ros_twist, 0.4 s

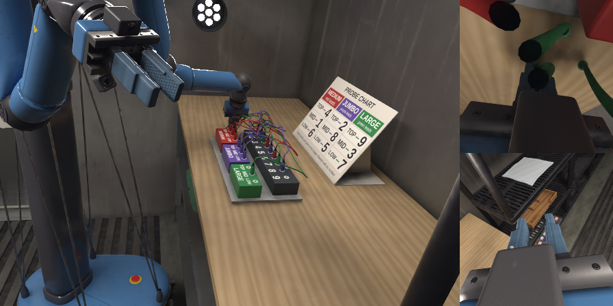R 523 -353 454, 89 -28 -37, -30 -95 0, 27. L 270 574 29, -19 29 -94, -83 -56 0, 10. Base. Camera 752 -704 581, -32 84 -44, 91 40 10

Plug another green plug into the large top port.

right_twist: {linear: {x: 0.000, y: 0.000, z: 0.000}, angular: {x: 0.00, y: 0.00, z: 0.00}}
right_gripper: {position: 0.027}
left_twist: {linear: {x: 0.000, y: -0.002, z: 0.047}, angular: {x: 0.00, y: 0.00, z: 0.00}}
left_gripper: {position: 0.000}
cmd_vel: {linear: {x: 0.000, y: 0.000}, angular: {z: 0.000}}
